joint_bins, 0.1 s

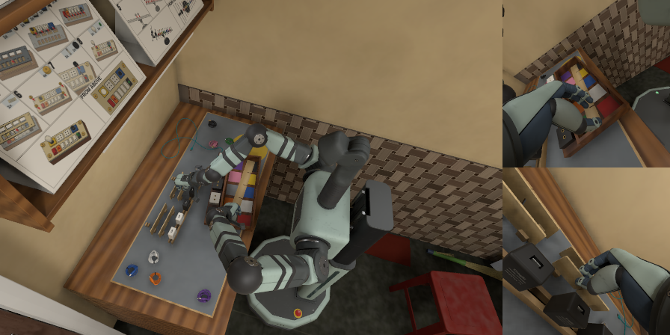R joints 118 -2 35 81 43 9 -3, 634 -82 54, 11 -12 -99, 99 -7 12, 0, tips 13 33 104, 20 43 105, 5 43 105, -9 37 47. L joints 135 29 40 119 7 -35 -67, 353 36 136, -30 -2 -95, -6 100 0, 28, tips 12 -19 105, 20 -60 105, 5 -60 105, -8 -34 56. Torso joints 638. Base. Camera 292 559 1224, 4 -59 -81, -97 -21 10

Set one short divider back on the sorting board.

127 128 128 128 128 129 128 0 128 128 128 128 128 128 128 128 128 128 128 128 128 128 128 128 128 128 128 90 128 128 128 128 128 128 128 128 128 128 128 128 128 128 128 128
